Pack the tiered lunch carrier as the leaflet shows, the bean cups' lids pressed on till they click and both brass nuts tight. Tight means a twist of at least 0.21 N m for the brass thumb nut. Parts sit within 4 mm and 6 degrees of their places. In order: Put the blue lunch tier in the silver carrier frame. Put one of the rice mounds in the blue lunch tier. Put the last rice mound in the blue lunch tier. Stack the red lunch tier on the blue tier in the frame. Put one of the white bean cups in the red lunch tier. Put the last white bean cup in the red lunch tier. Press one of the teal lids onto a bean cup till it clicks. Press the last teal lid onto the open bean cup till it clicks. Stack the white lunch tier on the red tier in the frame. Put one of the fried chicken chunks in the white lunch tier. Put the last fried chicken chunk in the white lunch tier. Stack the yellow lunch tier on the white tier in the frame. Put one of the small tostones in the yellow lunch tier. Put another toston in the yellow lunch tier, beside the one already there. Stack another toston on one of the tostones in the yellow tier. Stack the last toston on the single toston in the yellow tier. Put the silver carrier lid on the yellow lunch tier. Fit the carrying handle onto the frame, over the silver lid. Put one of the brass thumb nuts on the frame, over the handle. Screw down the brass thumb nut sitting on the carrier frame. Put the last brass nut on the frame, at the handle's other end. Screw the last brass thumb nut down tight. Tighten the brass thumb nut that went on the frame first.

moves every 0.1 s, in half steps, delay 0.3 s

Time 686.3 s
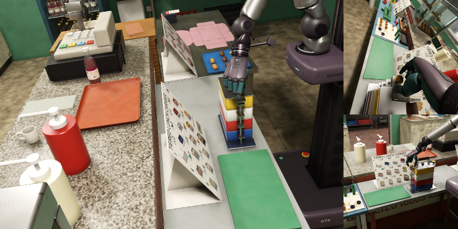C534 R546653497500600500467500406021t515522624i515572625m506544574r490540566l478539559e600547575

R501500501t500499500i500494500
R501500501t500503499i500498499
Rt501513497i501492497m500500499r500500499l500500499
Rt501517496i502488496m500500497r500500497l501500497
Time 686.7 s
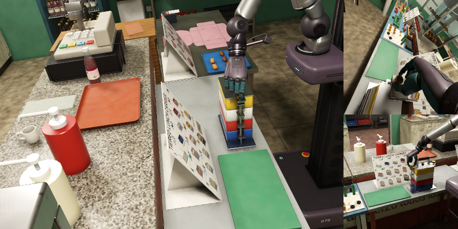C534 R546653498500600500481500402015t515525625i515566626m507544574r490540566l478539559e597549578

hold
Ri502487496m500500497r500500497l501501497
Rm500500497r500500497l501500498
Rm500500497r500500497l500500498
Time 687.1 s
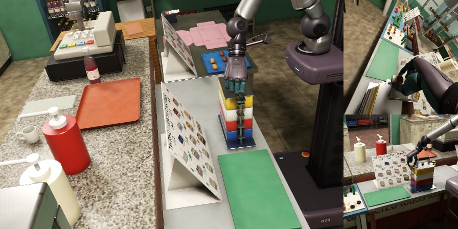C534 R546653498500600500481500402012t515527624i515564625m507544572r490540564l479539558e596549578

Rm500500497r500500497l500500498
hold
Rm500500497r500501497l500501498
R501498501500504500500t501518495i502484495m500500497l500501498
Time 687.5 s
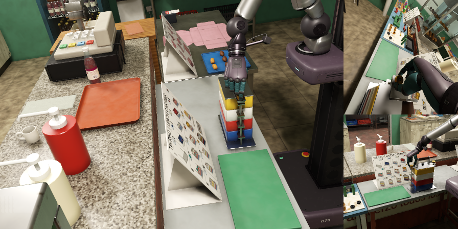C534 R546653498500600500481500402012t515527624i515563625m507544569r490540561l479540555e596549578

R500498503500514500500t502521493i503481493m500500497
R500498503500524500500t502524492i504479492m500501498r499501499l500501499
R500498503499530501500t502526491i504476491m500501498l500501499
R500498503499532501500t503528490i504474489r500501499
R500498503499534501500r500501499
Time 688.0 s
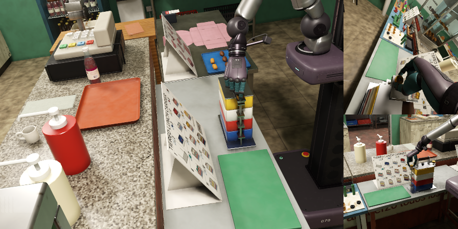C534 R546653497500600500478500402012t515527624i515563625m507544565r490541558l479541552e597549577

R498498504500534500500t505528490
R501498501500532500500
R501498501500532500500t506528490r500501499
R501498501500532500500
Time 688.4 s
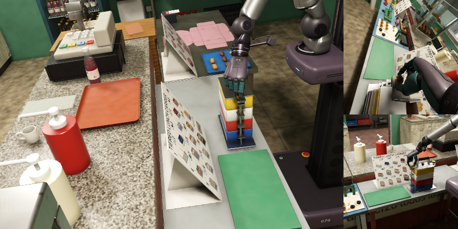C534 R546653498500600500462500407010t514528624i520561625m507545563r490542557l478542551e601547575

R500498503501528501500t510528489
R500498503
Rt512528489
hold
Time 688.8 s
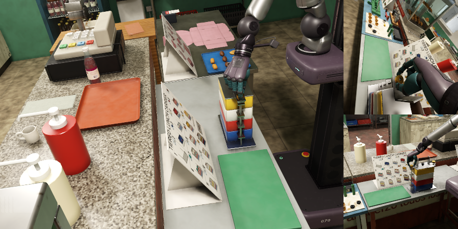C534 R546653498500600500446500416009t511528624i522560625m507545563r490543556l478542551e606545570

Rt513527490i498476489
hold
R500498503
Ri503478491
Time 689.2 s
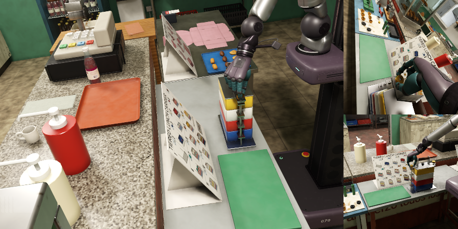C534 R546653498500600500440500420009t512529624i523560625m507545563r490543556l478542551e609544568

hold
Rt497518494i505476490
Rt493505499i505477490
R502498514t493504499
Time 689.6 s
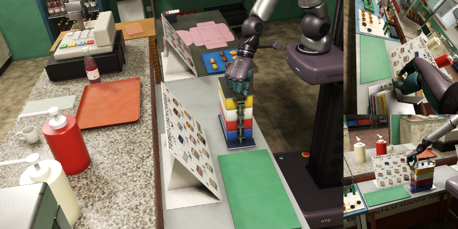C534 R547653496500600500440500420000t525538622i516559624m507545563r490543556l478542551e609544567

Rt493505498i505476489
Rt493506498i505475489
R501500516500498500500t495504498i505477489
R499500517501492499500t493494502i503488494m500499503r500499502l500499501
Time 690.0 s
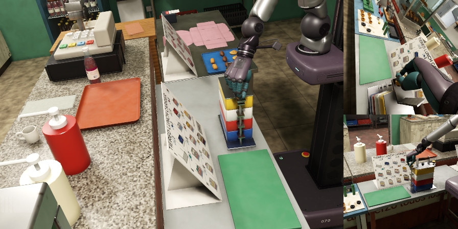C534 R546653496500600500440499420000t525552617i516556624m507545563r490543556l478542551e609544567

R499500517501486499500t491479506i500505500m499499507r500498507l500499503
R498502515501482499500t490470507i499515501m499498508r500498506l501498508
R499500514500482500500t488466508i498516501m500500508l501498507
R496504514500486500500t486464507m500500505r500500502
Rt484464505i499504500r500500502
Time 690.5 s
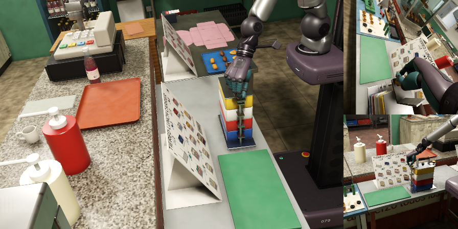C534 R546653496500600500443500418000t526552617i517558624m507544566r490541558l478541552e608545569

Rt483464503r500500502l500500501
R501502501t495494500i500499500r500500502
Rt502510500r500500502
Rt505514501i500499500
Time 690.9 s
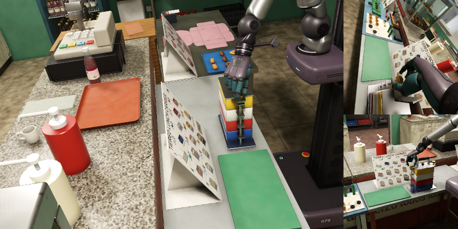C534 R546653498500600500449500414025t516518625i515573625m506543574r490541563l479539559e606545571

Rt504510500
hold
R504498502
R506498500
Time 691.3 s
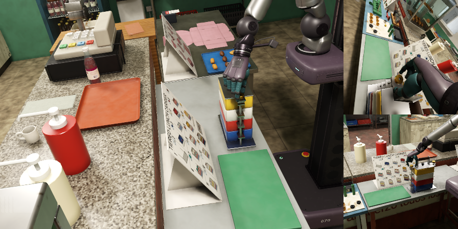C534 R545653498500600500450500413026t513517625i515572625m506543574r490540566l479539560e605546571

hold
hold
hold
R501498504500488500500
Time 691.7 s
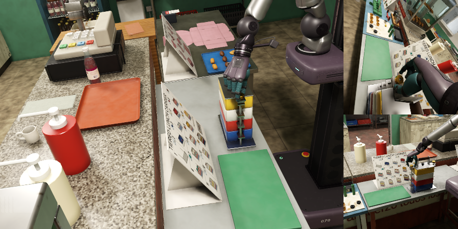C534 R546653497500600500450500413022t515521624i515572625m506543574r490540566l479539560e605545571

R500498506500476500500
R500498506500466500500
R501498504500462500500
R501498501500460500500
R503498503499462501500t500504500i500495500
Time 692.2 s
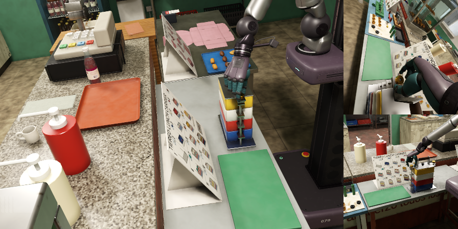C534 R546653497500600500454500411021t515521624i515572625m506543574r490540566l479539560e604546573

R500496503499472501500
R503496503t500504500i500495500
Rt500504500i500495500
Rt500505500i500495500
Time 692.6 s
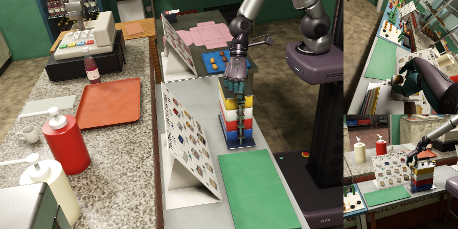C534 R546653498500600500474500403020t515522624i515571626m506543574r490540566l479539560e598548577

Rt500499500i500494500
Rt500502499i500498499
Rt501513497i501489497m500500499r500500499l500500499
R501500504t502524493i503480492m500500497r500500497l501500497
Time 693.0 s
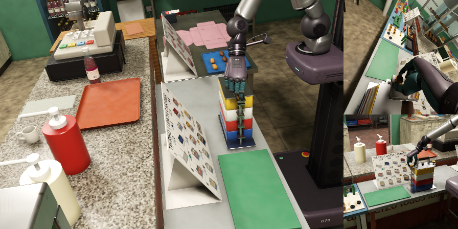C534 R546653498499600500481500402014t515526625i515565626m506543574r490540566l479539560e596549578

Rt504531489i505473488
Rm500500497r500500497l501501497
Rm500500497r500500497l501500497
R501498501m500500497l500500498
Rm500500497r500500497l500500498
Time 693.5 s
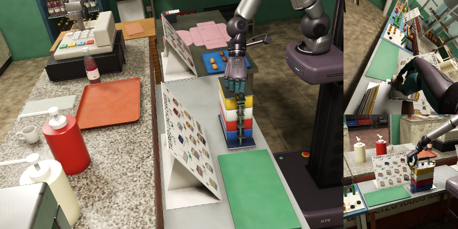C534 R546653498500600500481500402011t514527624i515563625m506543572r490540563l479539557e596549578

hold
R501498501500506500500m500500497r500501497l500501498
R501498501500516500500
R501498501500524500500m500500497l500501498
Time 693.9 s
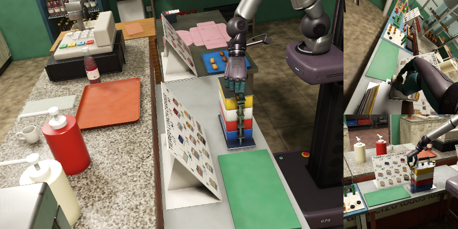C534 R546653498500600500481500402011t514528624i516563625m506544568r490540560l479539554e596549578

R501498501500530500500i504474489m500501498r499501499
R500498503500532500500
R501498501500534500500
R504498502500534500500t507529489m500501499r500501499l500501499
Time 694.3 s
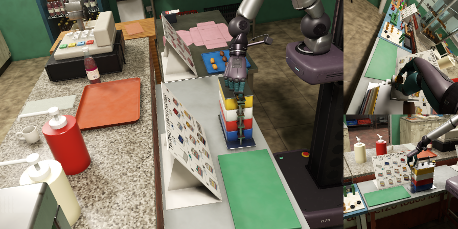C534 R546653498500600500473500404011t513527624i516562625m506544564r491541557l479541552e598549577

R504498502500532500500
R504498502500532500500
R501500501500532500500t509525491i499477490r500501499
R501498501500528500500t508522493i498479492
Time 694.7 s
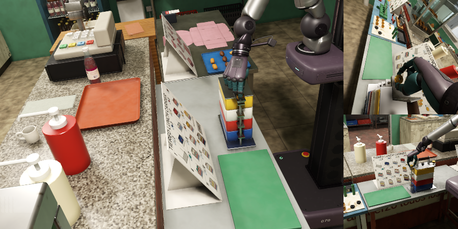C534 R546653498500600500456500410011t512528624i521562625m506545563r490542556l478541551e602546574

Rt507524492i498478491
R500498503t506522493i498480492
Rt506524492i500479491
Rt507527490i501477490
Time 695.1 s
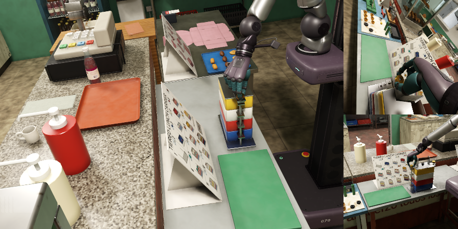C534 R546653497501600500442500419009t515529624i519561625m506545563r490543555l478542551e608545569

Rt507528489i503476489
R501498504500500500500i504477490
Rt505527490i501475489
hold
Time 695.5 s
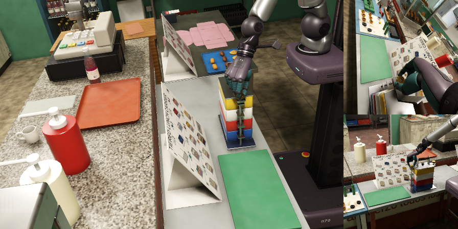C534 R546653497500600500440500420009t516529624i518561625m506545563r490543555l478542551e609544568

hold
Rt498519493i504475489
Rt494507498
R501498513t494506498i504478490
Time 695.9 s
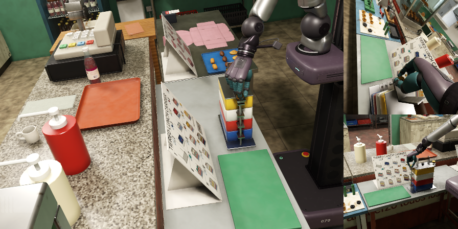C534 R547653496501600500441500420000t524543620i516557624m507545563r490543555l478542551e609544568

Rt494507496i503477489
R499500514500498500500t495506497i503478490r500500501
R496500517500494500500t493496501i501490495m500500502r500499503l501499502
R496500520501488501500t491481505i498508500m500498507r500497505l500499504
R496500520501482501500t491472506i498517501m500498510r500499506l501498507
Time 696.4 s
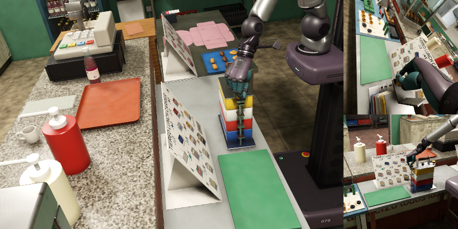C534 R547653496500600500440500420000t524551618i517554624m507545563r490543555l478542551e609544568

R495500518501482501500t490468507i498518502m500499505r500499504l500499504
Rt487466506m500500502
Rt485465505i499504500m500500502r500500502l500500502
Rt484467503i500499500m500500503r500500502
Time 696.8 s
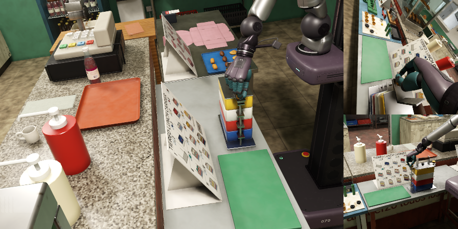C534 R547653496500600500445500417000t525547618i516561624m507543569r490541560l478540555e608545570

Rt496495500r500500502
R503498500500498500500t502509500r500500502l500500501
Rt504513500
Rr500499501
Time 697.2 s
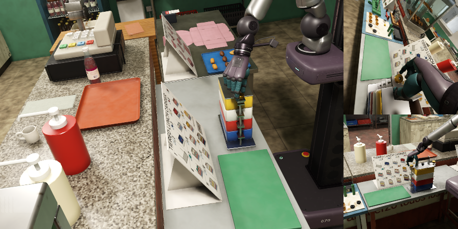C534 R545653498500600500449500414033t512510624i515573625m507543573r490541564l478540558e605545572

Rt502504500
R503494503t501502500
R503484503e500486500
R501468501e499470501
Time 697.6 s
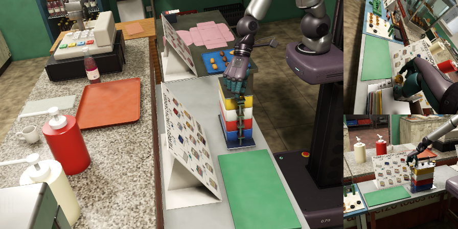C534 R545653498500600500450500414023t514520624i515572626m507543574r490541566l478540559e605545572

R501452501e500454500
R503438503e506446500
R503434503e508442500
R503436503e506442500
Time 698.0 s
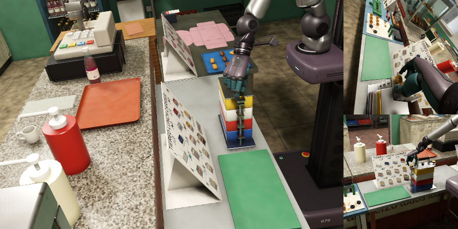C534 R546651498500600500450500413021t515522624i515572626m507543574r490540566l478540559e605544572

R503440503e501444501
R503442503e500444500
R503444503e500444500
R503444503e500444500
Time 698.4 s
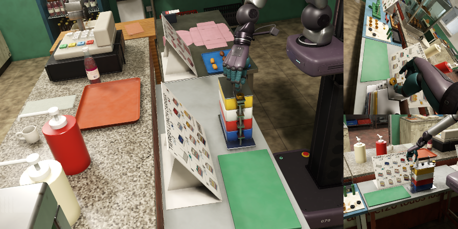C534 R546641498500600500450500413021t515522624i515572626m507543574r490540566l478540559e606535572

R503442503e500444500
R501442501e500444500
R501442501e500444500
R503444503e499446501
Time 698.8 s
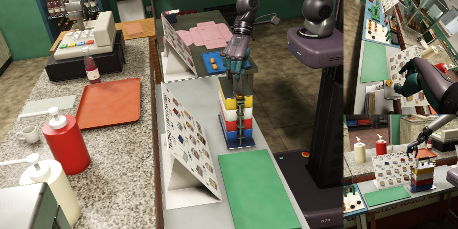C534 R546632498500600500450500413021t515522624i515572626m507543574r490540566l478540559e606526572

R503448503e496446501
R501458504e489450499
R501474504e490466498
hold
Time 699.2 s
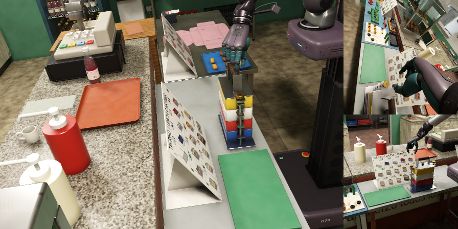C534 R546623498500600500450500413021t515522624i515572626m507543574r490540566l478540559e606517572

R503496503
hold
hold
R503510503499496501500
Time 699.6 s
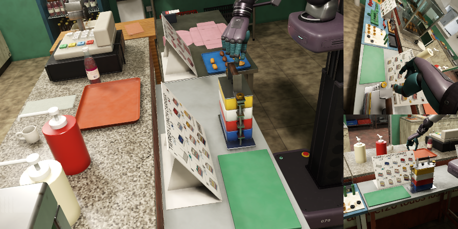C534 R545618498500600500450500413021t515522624i515572626m507543574r490540566l478540559e605511572

R504530504499490501500
R504566504500480500500
R503596503500470500500
R501618504500464500500
R501622504497464500500
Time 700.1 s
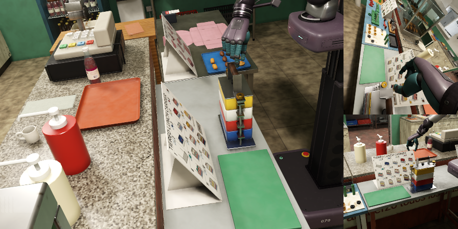C534 R546620498500600500451500413021t515522624i515572626m507543574r490540566l478540559e603511572

R503602503497470500500
R504574502497478500500
R504542502499486501500
hold
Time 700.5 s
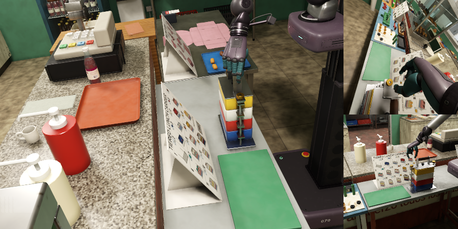C534 R545637498500600501468500405021t515522624i515572626m507543574r490540566l478540559e584521576

hold
hold
hold
R501506501
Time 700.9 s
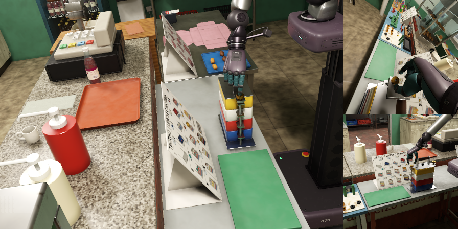C534 R546647498500600500477500403021t515522624i515572626m507543574r490540566l478540559e575530579

R501514501
R501520501
R501524501
R503522503
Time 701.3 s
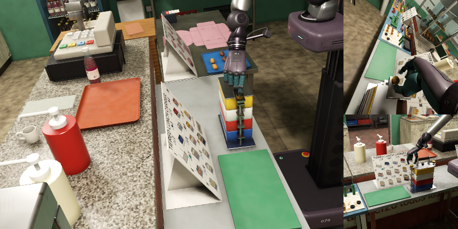C534 R546648498500600499478499403021t515522624i515572626m507543574r490540566l478540559e574530580

R503520503
hold
hold
hold
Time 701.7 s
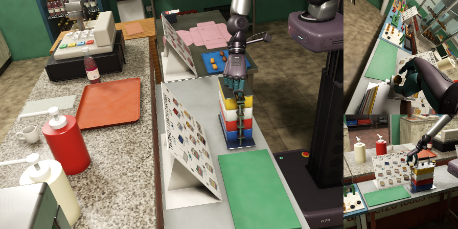C534 R545652498500600499478499403021t515522624i515572626m507543574r490540566l478540559e571533579

hold
Rt500504500i500494500
R503496503
R503498503t500504500i500494500
Rt500504500i500494500
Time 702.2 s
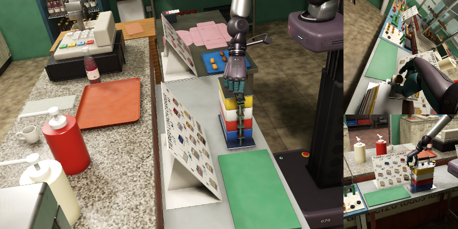C534 R546653498500600499478499403021t515522624i515572626m507543574r490540566l478540559e570534579

Rt500504500i500498499
R503498503t500504500i500499499
Rt500505499i501491498
Rt501515496i503480495m500500498r500501498l501500498
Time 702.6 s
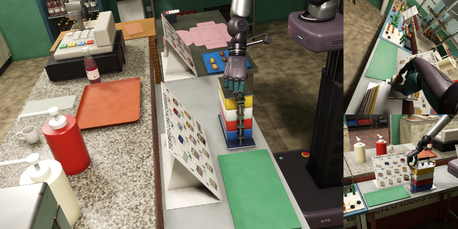C534 R546653498500600499478499403013t515527624i515566626m507543574r490540566l478540559e570534579

Rt503524491i505471489m500500497r500500497
Rt503526490i506469487m500500497r500500497l501500497
Rt503527490m500500497r500500497
Rt502527490m500500497r500500497l500500498
Rm500500497r500500497l500500498
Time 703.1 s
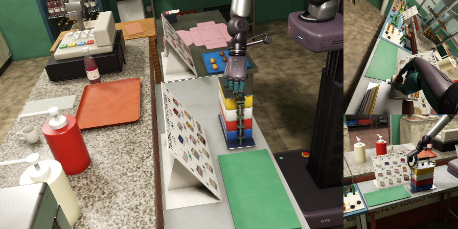C534 R546653498500600499477499403010t516529624i515564626m507544572r490540564l479540557e570534579

Rm500500497r500500497l500501498
hold
Rm500500497r500501498l500501498
hold
